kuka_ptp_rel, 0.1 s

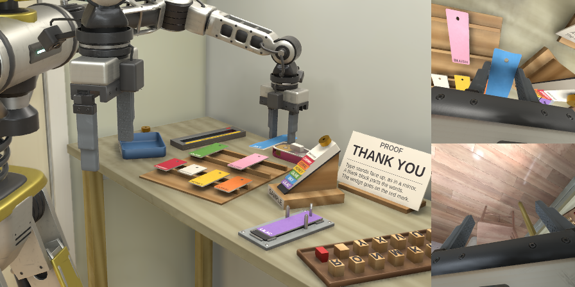R joints -10 129 21 116 -52 80 -147, 351 -305 329, 0 0 -100, 0 100 0, 110. L joints 98 64 -115 73 -81 74 69, 476 463 116, 0 0 -100, 87 -49 0, 44. Torso joints 435. Base. Camera 674 -1071 608, -22 92 -32, 97 23 1

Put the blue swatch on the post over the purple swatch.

R: PTP_REL {A1 -0.05, A2 -0.07, A3 -0.08, A4 0.08, A5 -0.12, A6 -0.12, A7 0.02}
L: PTP_REL {A1 2.35, A2 -1.56, A3 -0.64, A4 1.42, A5 0.58, A6 1.34, A7 2.26}
L: GRIP(43.5)
SET_torso({t1 0.9})
